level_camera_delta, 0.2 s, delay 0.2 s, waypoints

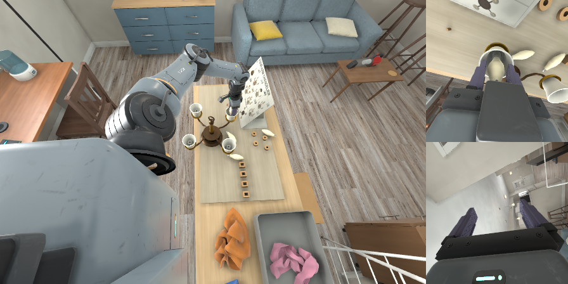R 452 241 -420, 98 -18 3, 16 95 26, 94. L 122 814 633, 0 100 0, 20 0 -98, 46. Base. Head 85 63. Camera 1801, 0 89 45, 100 0 0

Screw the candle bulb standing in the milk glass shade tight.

R500500500501499501500 L500500500500501500497 B500501500 E500500
